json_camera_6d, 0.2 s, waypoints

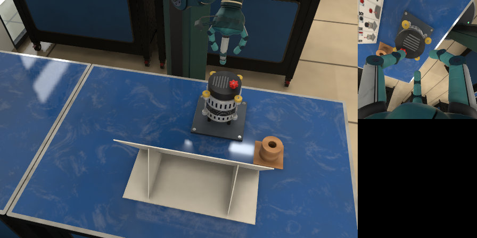R 146 -212 1043, 1 63 78, 24 -76 60, 60, tips 0 -38 152, 33 19 153, -33 19 152. Base. Camera 981, -1 -63 -78
{"arm": {"position": [0.146, -0.212, 1.043], "rotation": [-0.971, -0.182, 0.158, 0.241, -0.759, 0.605], "gripper": 0.060, "thumb": [0.000, -0.038, 0.152], "index": [0.033, 0.019, 0.153], "middle": [-0.033, 0.019, 0.152]}, "base": [0.000, 0.000, 0.000]}

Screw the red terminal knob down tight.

{"done": true}
